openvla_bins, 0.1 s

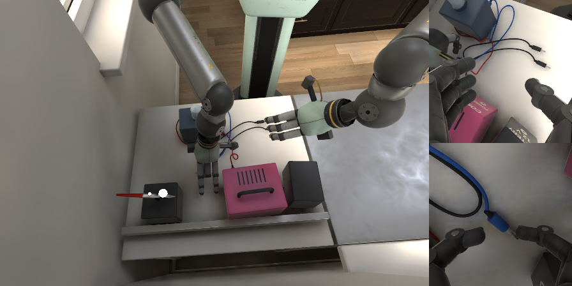R -37 73 749, -12 54 83, 18 84 -52, 33, tips 0 -26 129, 23 101 130, 0 24 130, -23 99 132. L 185 -54 602, -48 5 88, 82 -34 46, 60, tips 0 40 145, 23 -38 146, 0 -38 147, -23 -38 147. Base. Camera 1470, -6 -47 -88

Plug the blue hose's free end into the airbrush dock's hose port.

128 129 130 128 128 127 67 128 128 128 128 128 128 128 128 128 128 128 128 128 128 128 128 128 128 122 128 128 128 128 128 128 128 128 128 128 128 128 128 128 128
